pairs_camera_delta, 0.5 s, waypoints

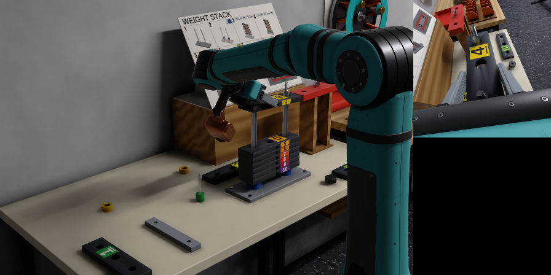R 157 -102 1559, 64 28 71, 66 25 -70, 56. Camera 719, -3 -94 -35

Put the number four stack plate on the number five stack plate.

position x=-1 y=+93 z=+31 rotation rx=+0.1 ry=+0.2 rz=-0.2 grip=-10
